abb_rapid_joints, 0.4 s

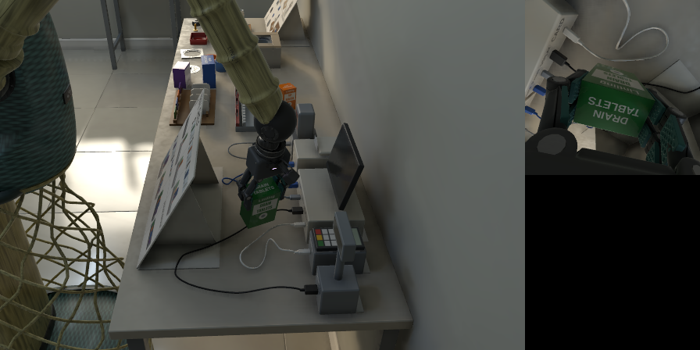R joints 138 4 -1 112 18 -34 47, 666 -203 148, -10 23 -97, -91 -41 0, 73. Torso joints 730. Base. Camera 612 -1123 853, 5 82 -58, 100 -5 1
MoveAbsJ [137.9,4.5,-0.6,111.9,18.1,-33.6,46.7], vmax, fine, tool0;
g_MoveTo 72.6;
Set_torso [730.4];
Set_base [0.0,0.0,0.0];

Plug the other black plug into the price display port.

MoveAbsJ [136.6,4.4,-0.4,111.7,18.2,-32.7,46.5], vmax, fine, tool0;
g_MoveTo 64.9;
